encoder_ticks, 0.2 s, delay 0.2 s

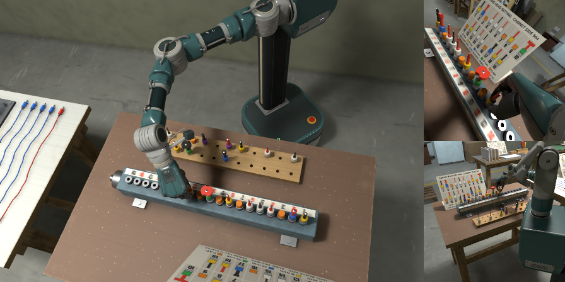R joints 85 99 -80 67 108 -62 -17, 403 -675 916, 4 17 -99, 96 -27 0, 6, tips 16 32 124, 16 60 125, 6 45 62, -10 43 56, -22 42 51. Torso joints 574. Base. Camera 808 -673 1874, -47 13 -87, 49 86 -13
3019,3171,1139,2812,3275,1341,1859,6,16,32,124,16,60,125,6,45,62,-10,43,56,-22,42,51,574,0,0,2048

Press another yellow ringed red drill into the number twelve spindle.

3011,3171,1122,2809,3292,1361,1848,0,20,59,113,21,34,113,6,45,62,-11,43,56,-22,42,51,573,0,0,2048
